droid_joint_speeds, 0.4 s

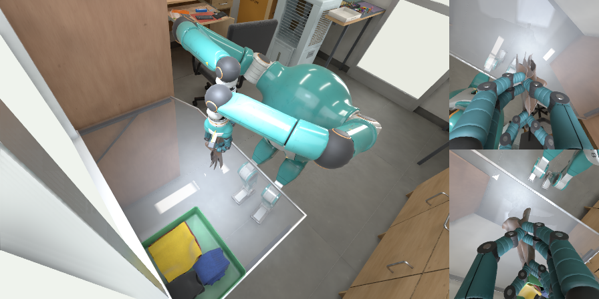R joints 132 74 -76 126 120 -89 -37, 368 -133 998, -4 4 -100, -48 88 6, 0, tips 0 -7 146, 12 4 146, -12 4 146. L joints 138 31 -85 79 -57 90 15, 446 -80 990, -16 -3 -99, 47 -88 -4, 0, tips 0 6 146, 12 -6 146, -12 -5 146. Torso joints 381. Base. Camera 814 227 1574, -50 -38 -78, -71 69 12

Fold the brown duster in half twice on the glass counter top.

[-0.04, 0.09, 0.08, 0.03, 0.20, -0.04, -0.68, 1.00, 0.000, 0.000, 0.000, 0.000, 0.000, 0.000, 0.000, 0.000, 0.000, 0.08, 0.17, -0.05, 0.36, 0.21, -0.12, 0.81, 1.00, 0.000, 0.000, 0.000, 0.000, 0.000, 0.000, 0.000, 0.000, 0.000, 0.001, 0.000, 0.000, 0.000]
